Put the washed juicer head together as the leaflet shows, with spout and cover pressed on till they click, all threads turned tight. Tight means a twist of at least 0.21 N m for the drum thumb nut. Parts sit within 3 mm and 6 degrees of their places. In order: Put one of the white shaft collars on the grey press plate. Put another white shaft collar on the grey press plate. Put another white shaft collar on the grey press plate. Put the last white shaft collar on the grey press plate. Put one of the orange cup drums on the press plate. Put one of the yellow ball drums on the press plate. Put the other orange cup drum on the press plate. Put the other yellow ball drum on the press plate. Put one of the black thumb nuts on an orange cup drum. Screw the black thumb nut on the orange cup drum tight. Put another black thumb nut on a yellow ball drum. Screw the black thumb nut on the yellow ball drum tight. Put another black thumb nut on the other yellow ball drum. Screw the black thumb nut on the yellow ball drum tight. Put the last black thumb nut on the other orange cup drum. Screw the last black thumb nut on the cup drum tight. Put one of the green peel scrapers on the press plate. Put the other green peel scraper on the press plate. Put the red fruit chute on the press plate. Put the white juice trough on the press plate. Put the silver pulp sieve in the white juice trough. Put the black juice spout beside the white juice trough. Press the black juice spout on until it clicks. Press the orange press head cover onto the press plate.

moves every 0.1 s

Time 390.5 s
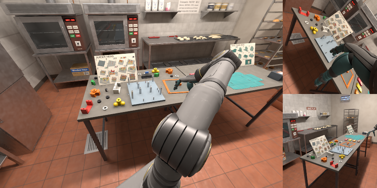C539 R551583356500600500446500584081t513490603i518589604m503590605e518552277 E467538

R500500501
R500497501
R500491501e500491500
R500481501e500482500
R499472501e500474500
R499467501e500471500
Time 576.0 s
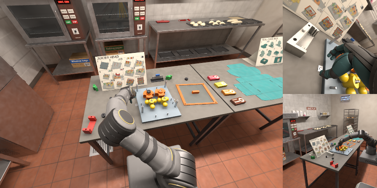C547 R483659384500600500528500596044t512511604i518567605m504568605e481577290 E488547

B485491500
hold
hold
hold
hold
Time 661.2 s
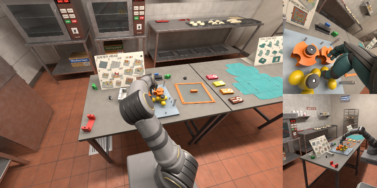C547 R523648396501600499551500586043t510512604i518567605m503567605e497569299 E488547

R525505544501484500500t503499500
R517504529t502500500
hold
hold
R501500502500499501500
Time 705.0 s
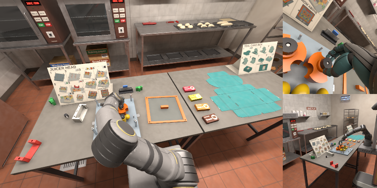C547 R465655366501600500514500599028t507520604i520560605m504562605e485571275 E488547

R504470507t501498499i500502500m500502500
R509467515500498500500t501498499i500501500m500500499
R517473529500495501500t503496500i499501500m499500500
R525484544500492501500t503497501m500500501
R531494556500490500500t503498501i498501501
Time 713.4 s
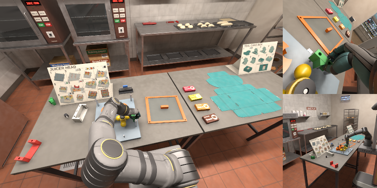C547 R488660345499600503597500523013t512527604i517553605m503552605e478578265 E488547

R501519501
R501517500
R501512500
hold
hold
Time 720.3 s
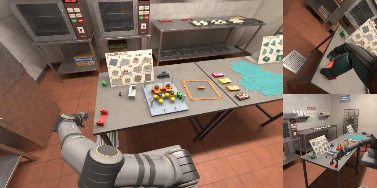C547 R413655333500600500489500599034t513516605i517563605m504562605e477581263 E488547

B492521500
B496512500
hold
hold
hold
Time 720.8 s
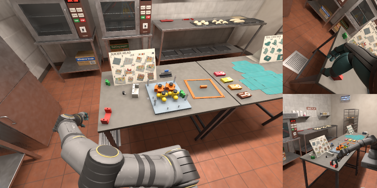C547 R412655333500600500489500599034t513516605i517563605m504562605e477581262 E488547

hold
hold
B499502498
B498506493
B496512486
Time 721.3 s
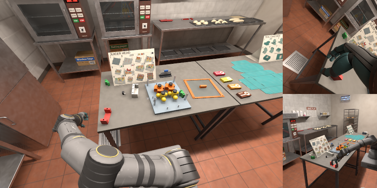C547 R412655333500600500489500599034t513516605i517563605m504562605e476581262 E488547

B495518480
B493524474
B492529468
B490534462
B489539457
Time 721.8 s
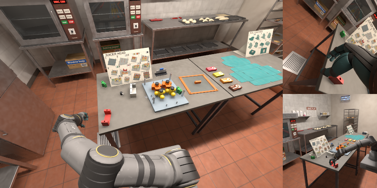C547 R412655333500600500489500599034t513516605i517563605m504562605e476581262 E488547

B488544451
B487549446
B486553441
B485556437
B484560434
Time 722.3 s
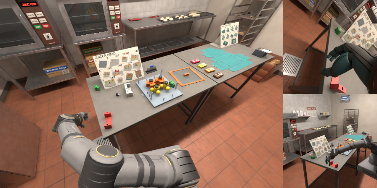C547 R412655333500600500489500599034t513516605i517563605m504562605e476581263 E488547

B483564430
B483567426
B483569424
B483571422
B482572420
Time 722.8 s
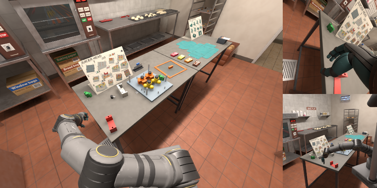C547 R412655333500600500489500599034t513516605i517563605m504562605e476581263 E488547

B482573418
B482574417
B482575417
B482575418
B482575418
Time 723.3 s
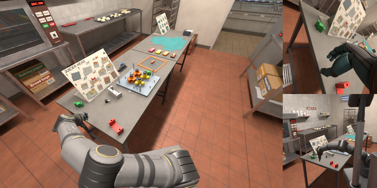C547 R412655333500600500489500599034t513516605i517563605m504562605e477581263 E488547

B482573419
B482571421
B483569423
B483568426
B484565429
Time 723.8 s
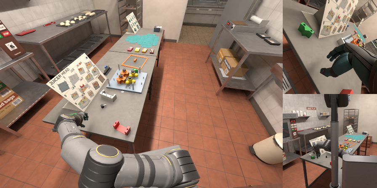C547 R412655333500600500489500599034t513516605i517563605m504562605e477581263 E488547

B484561432
B485557436
B486554440
B487550445
B487545449
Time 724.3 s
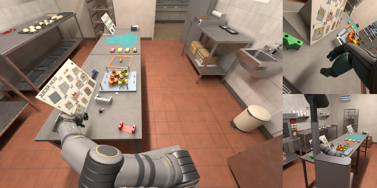C547 R412655333500600500489500599034t513516605i517563605m504562605e477581263 E488547

B488540455
B490535460
B492530466
B493525472
B494520478
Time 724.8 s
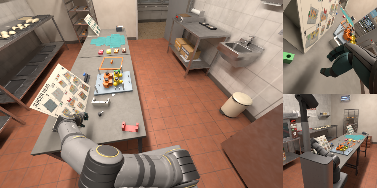C547 R413655333500600500489500599034t513516605i517563605m504562605e477581263 E488547

B495514485
B497508491
hold
hold
hold
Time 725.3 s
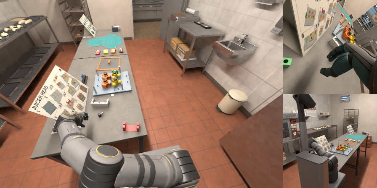C547 R412655333500600500489500599034t513516605i517563605m504562605e477581262 E488547

hold
R508496493500495500500
R513491484500490500500
R505486474500484500500
R489484468500481500500
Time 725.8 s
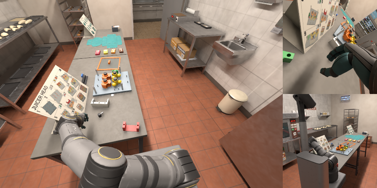C547 R414653329500600500481500598034t513516605i517563605m504562605e480577260 E488547

R469482468500478500500
R454481472500476500500
R446479476499474500500
R443480480499474500500
R448489485499477501500
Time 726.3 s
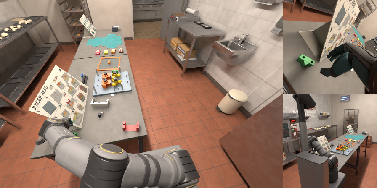C547 R398646318501600500451500587034t513516605i517563605m504562605e480576262 E488547

R457503489500481501500
R472526493500487501500
R485545497
R494551499
R499547501
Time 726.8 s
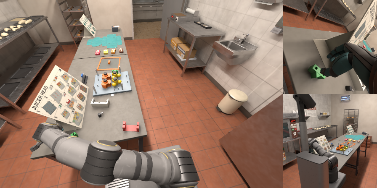C547 R386656315500600500436500577034t513516605i517563605m504562605e474585267 E488547

R501531500
hold
R501506500
hold
R501500501
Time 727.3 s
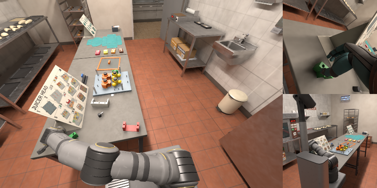C547 R386664315500600500436500577034t513516605i517563605m504562605e473589267 E488547

hold
hold
hold
hold
R501498501
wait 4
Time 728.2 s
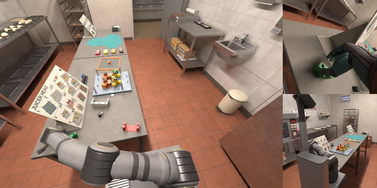C547 R386663315500600500436500577034t513516605i517563605m504562605e473589267 E488547

R502507501t500505500i500496500m500495500
R502514501
R502519501t500505500i500496500m500495500
R502519501t500505500i500496500m500495500
R502514501t500504500i500496500m500495500
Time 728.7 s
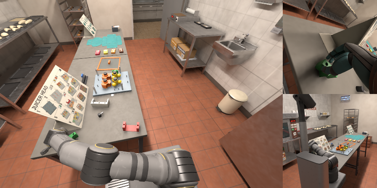C547 R387669315500600500436500577021t513523605i517557605m504556605e472591267 E488547

Rt500504500i500496500m500495500
Rt500504500i500496500m500495500
Rt500505500i500496500m500497500
Rt500499500i500496500m500501500
Rt500502499i500499500m500499499
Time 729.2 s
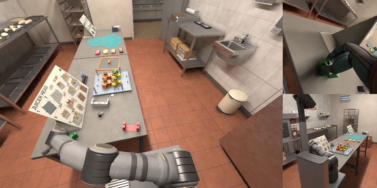C547 R387670315500600500436500577016t513524605i517553605m504553606e472592267 E488547

Rt500508498i500496499m500496499
R500498501t501516495i500493497m500494498
R500486501t501520493i500490496m500493497
R500471501
R501451500t501518494
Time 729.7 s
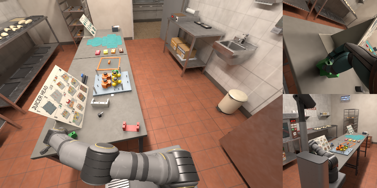C547 R387666315500600500436500577013t513527604i518552605m503552605e472590267 E488547

R502438501i499490497
R504437507500499500500
R508445515500497499500
R517464531500494499500
R526482546500491500500
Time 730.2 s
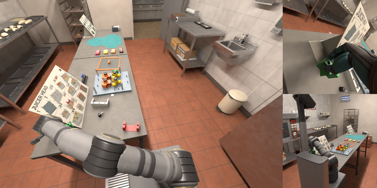C547 R389646321500600500433500575013t513527604i517552605m503552605e478580270 E488547

R536496557500489500500
R543502561501488500500
R549504558501488500500
R555505554501487500500
R561505547500487500500
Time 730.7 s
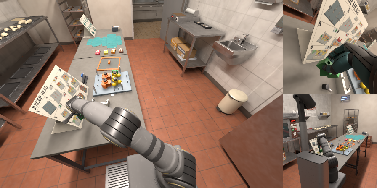C547 R407647343500600501422500563013t513527604i517552605m503552605e487571284 E488547

R566505540501487500500
R570505531501487500500
R573504523501487500500
R576504514501487500500
R578504506501487500500e560481514
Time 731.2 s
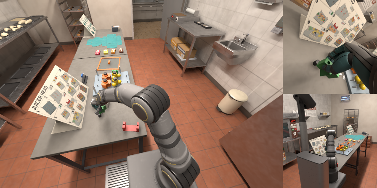C547 R434649353500600502413499549013t513527604i517552605m503552605e507562297 E488547

R577505498501487500500
R575505492500487499500
R565504490500489499500
R552503490500491500500
R533502492
